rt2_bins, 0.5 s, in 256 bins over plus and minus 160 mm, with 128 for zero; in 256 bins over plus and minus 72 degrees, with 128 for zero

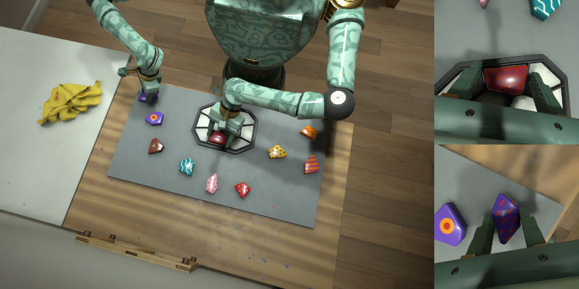R 394 -343 51, 19 -22 -96, -77 -63 0, 37. L 494 -31 64, 47 -15 -87, -31 -95 0, 69. Base. Camera 849 97 1097, -30 -12 -95, -28 96 -3

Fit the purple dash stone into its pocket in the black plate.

0 125 149 158 128 127 178 181 193 153 157 127 125 152 115 128 128 128
